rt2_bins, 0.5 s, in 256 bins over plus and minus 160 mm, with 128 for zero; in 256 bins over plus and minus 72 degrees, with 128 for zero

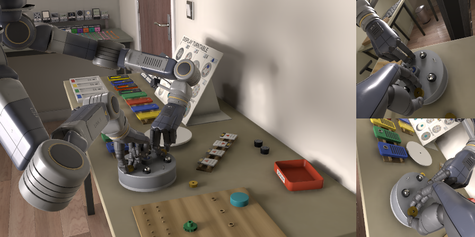R 372 -36 64, 0 -1 -100, 61 79 -1, 16, tips 16 31 124, 23 62 125, 6 62 124, -10 40 60, -21 40 54. L 476 47 65, 0 0 -100, 69 72 0, 16, tips 15 -31 124, 24 -63 125, 6 -61 124, -10 -40 60, -21 -39 54. Base. Camera 344 -1062 596, 15 92 -36, 99 -17 -2

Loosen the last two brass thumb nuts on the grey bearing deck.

0 129 128 128 128 128 207 254 128 128 128 128 127 128 127 126 128 128 129 127 127 130 127 128 129 128 129 128 208 253 128 131 129 128 127 129 128 127 129 127 127 126 128 127 126 128 128 128
